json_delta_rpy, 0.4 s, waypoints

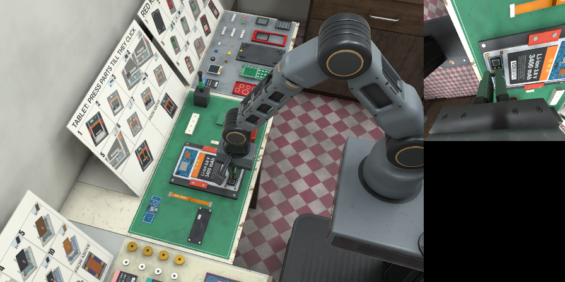R 451 55 61, 0 0 -100, 100 1 0, 8. Base. Camera 294 742 1121, 19 -57 -80, -96 -30 -1

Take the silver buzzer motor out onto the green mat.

{"arm": {"position": {"x": -2.7, "y": 101.6, "z": -0.6}, "rotation": {"roll": 0.1, "pitch": 0.0, "yaw": 0.0}, "grip": 0.07}, "base": {"forward": 0.1, "left": 0.0, "turn_left": 0.0}}
